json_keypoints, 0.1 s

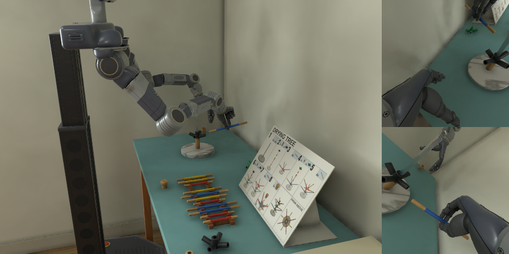R 596 69 178, 37 7 -93, 33 92 20, 6, tips 15 37 125, 24 57 125, 7 57 126, -10 43 56, -22 42 51. L 525 395 127, -31 -19 -93, -86 48 19, 96, tips 15 12 123, 21 -106 124, 4 -106 125, -13 -107 122, -28 -104 102. Base. Camera 158 -1484 718, 15 94 -32, 99 -17 -3
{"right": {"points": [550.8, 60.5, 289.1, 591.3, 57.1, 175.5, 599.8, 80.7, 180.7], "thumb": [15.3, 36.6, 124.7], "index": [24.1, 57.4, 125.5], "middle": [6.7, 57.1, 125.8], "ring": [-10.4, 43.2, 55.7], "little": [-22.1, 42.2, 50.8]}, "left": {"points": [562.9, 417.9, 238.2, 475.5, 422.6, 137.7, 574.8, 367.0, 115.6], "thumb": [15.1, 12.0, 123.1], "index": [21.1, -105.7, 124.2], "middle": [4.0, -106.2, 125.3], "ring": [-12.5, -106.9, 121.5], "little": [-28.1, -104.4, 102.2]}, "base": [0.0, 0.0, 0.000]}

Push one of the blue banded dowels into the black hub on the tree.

{"right": {"points": [549.6, 97.8, 274.0, 595.6, 95.1, 162.8, 602.9, 113.3, 167.2], "thumb": [16.4, 46.0, 121.9], "index": [22.5, 52.8, 123.6], "middle": [6.0, 52.1, 123.7], "ring": [-10.6, 43.5, 55.6], "little": [-21.6, 41.7, 51.2]}, "left": {"points": [562.8, 417.9, 238.2, 475.3, 422.5, 137.8, 574.7, 366.9, 115.7]}, "base": [0.1, 0.0, 0.000]}
